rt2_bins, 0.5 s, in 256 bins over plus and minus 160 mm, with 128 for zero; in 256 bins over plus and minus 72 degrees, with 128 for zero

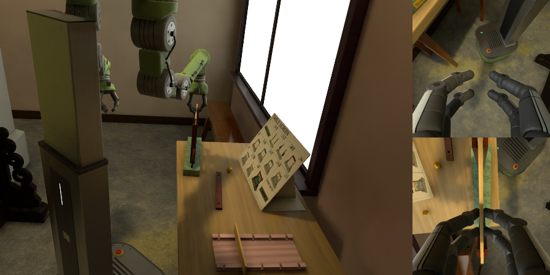R 530 -6 255, 0 -2 -100, -65 76 -1, 0, tips 18 -7 146, 18 9 146, -18 8 146, -18 -8 146. L 352 464 157, -17 -49 -85, -94 34 -1, 24, tips 19 20 146, 18 -20 147, -18 -20 146, -18 20 147. Base. Camera -624 -1000 842, 71 56 -43, 65 -75 8

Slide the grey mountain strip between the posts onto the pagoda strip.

0 128 128 81 128 128 128 255 128 128 128 128 128 128 128 128 128 128 128 128 128 128 128 128 128 128 207 128 128 128 128 128 128 128 128 128 128 128 128 128 128 128
